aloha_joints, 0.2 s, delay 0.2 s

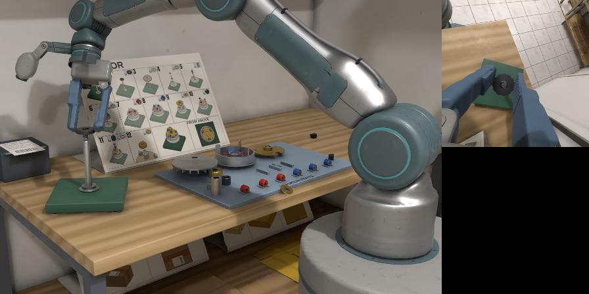R joints -13 48 58 28 89 47, 630 262 175, -34 40 -85, 63 77 11, 37. Torso joints 107. Base. Camera -404 795 460, 71 -65 -28, -68 -74 1
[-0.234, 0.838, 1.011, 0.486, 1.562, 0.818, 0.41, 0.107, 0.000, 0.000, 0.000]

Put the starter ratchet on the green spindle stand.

[-0.233, 0.870, 1.063, 0.486, 1.490, 0.779, 0.33, 0.107, 0.000, 0.000, 0.000]
